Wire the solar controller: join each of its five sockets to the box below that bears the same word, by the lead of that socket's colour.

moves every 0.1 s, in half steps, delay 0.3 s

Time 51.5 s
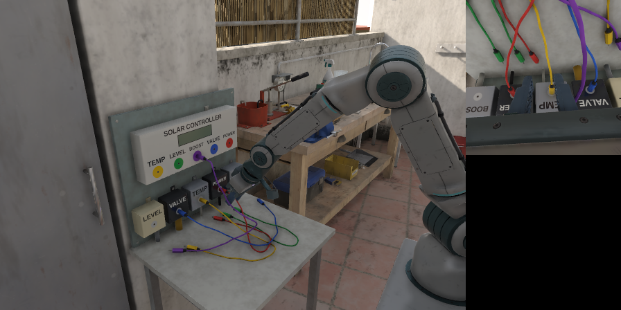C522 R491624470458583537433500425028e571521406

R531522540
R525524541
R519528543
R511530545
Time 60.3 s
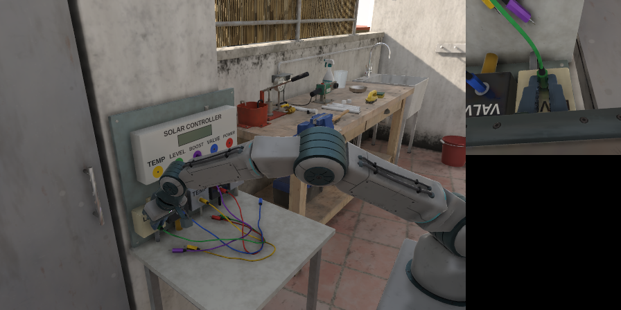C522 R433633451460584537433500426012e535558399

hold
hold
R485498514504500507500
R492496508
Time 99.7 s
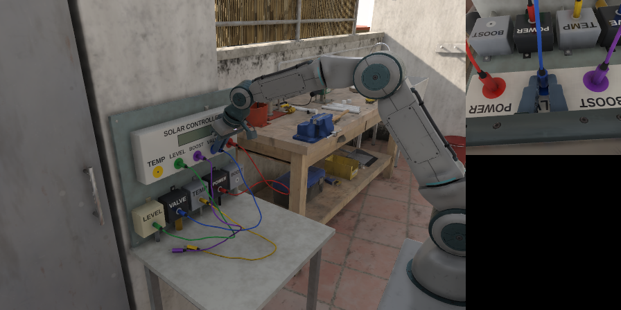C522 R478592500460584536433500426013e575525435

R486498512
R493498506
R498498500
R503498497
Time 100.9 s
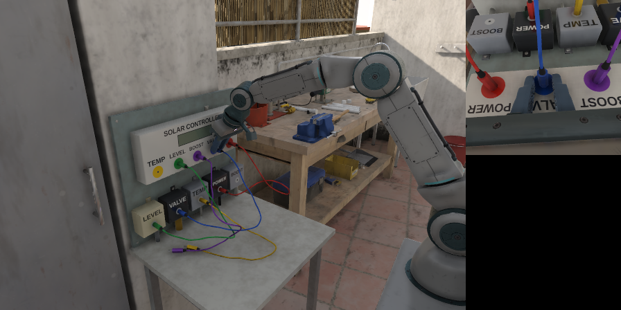C522 R477592501459583537433500426028e575524434

hold
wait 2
R508484492
R515470480
R524464463
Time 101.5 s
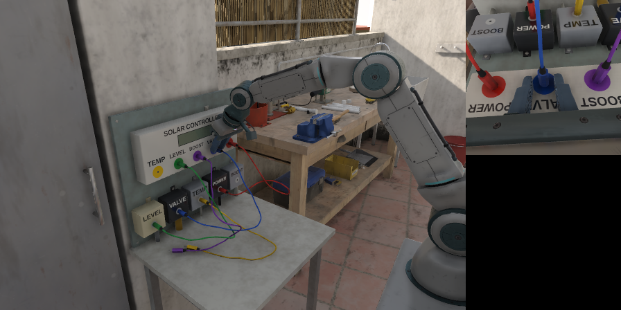C522 R477592501459583537433500426028e575524434

R525470452
R522480447500498500500
R517488444
R512496443500498500500
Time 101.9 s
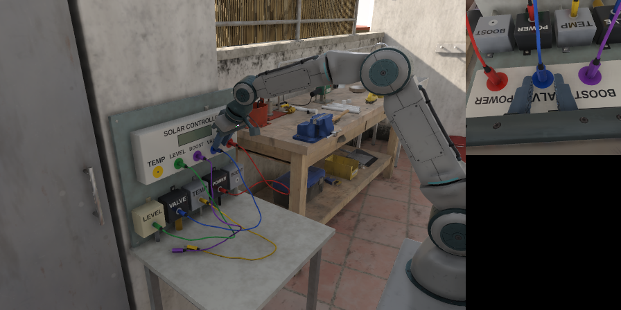C522 R480587496459583537433500426028e579521431

R511500444500498500500
R510504442500496500500
R508508442500494500500
R506512443500492500500
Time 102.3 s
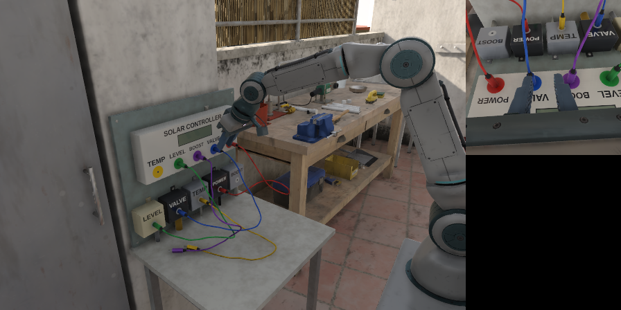C522 R484584485458583537434500425028e585517424

R503514446500492500500
R501518448500492500500
R499522449500492500500
R497526449500490500500
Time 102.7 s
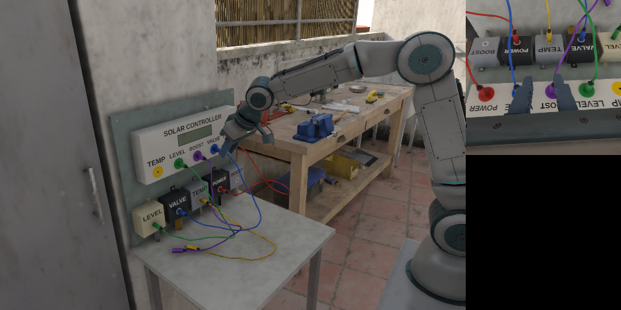C522 R486586472456583536437500422028e590514418

R494528450500490500500
R492530452498490500500
R488534453498490500500
R488536460500490500500
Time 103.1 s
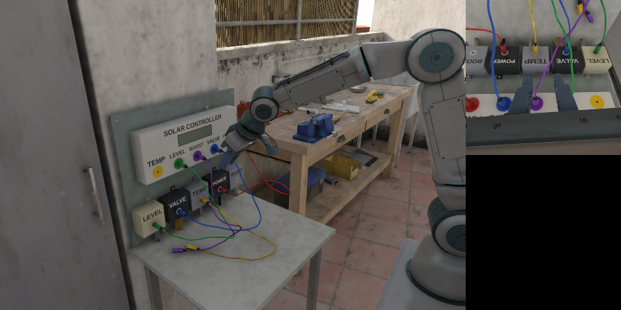C522 R486591461454583533442500418028e592513415

R486538462500490500500
R483540465500488500500
R480542468500488500500
R478546470500488502500
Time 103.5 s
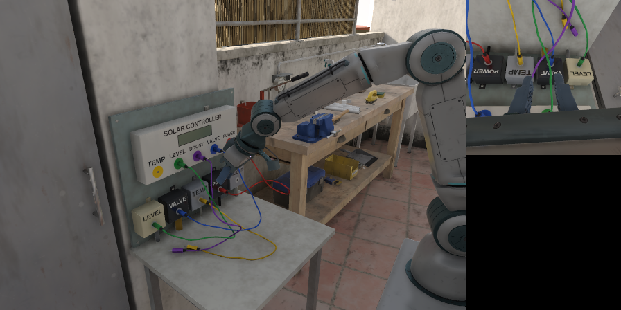C522 R484598452452583529448500414028e590513414

R477548475500490502500
R476546479500490500500
R475546482500490500500
R474546486500490500500
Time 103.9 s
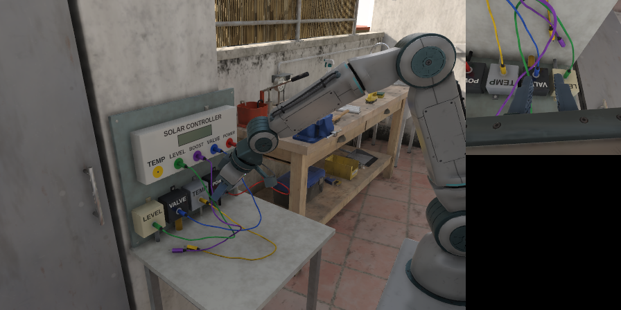C522 R480607445449582525456500410028e585515414

R471546491500492500500
R469546493500492500500
R468548496500492502500
R468548502500492502500
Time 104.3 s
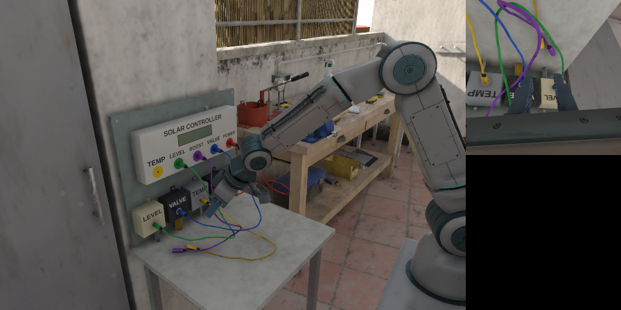C522 R474617441447582522462500407028e577519415

R467546506500494500500
R467544508500494500500
R466542511
R461544518498496500500
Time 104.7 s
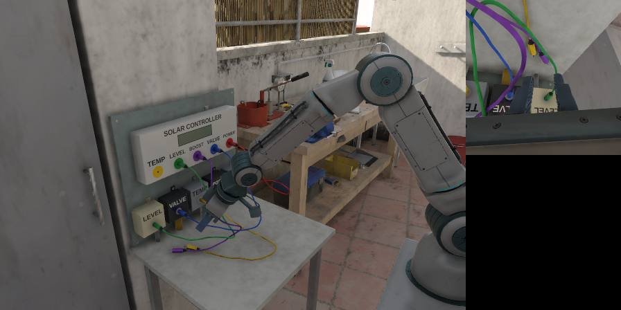C522 R468626440446582519467500406028e567524417

R456548523
R461542524
R471530516
R486514510
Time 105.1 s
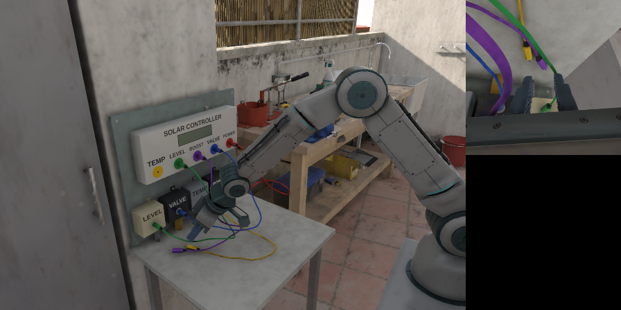C522 R460637442445582517471500404028e559532421

hold
hold
hold
hold
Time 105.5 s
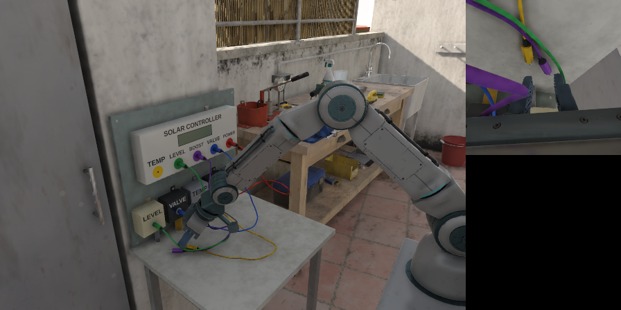C522 R453644446445582516471500404028e552539425

hold
hold
hold
hold
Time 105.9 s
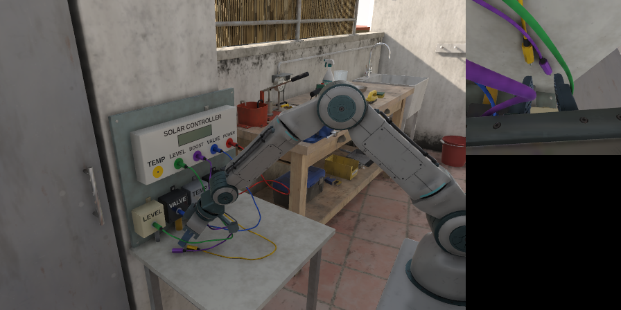C522 R453643446445582516471500404028e552539425

R491506498500496500500
R483512498500490500500
R475520498500486500500
R475522498500486500500
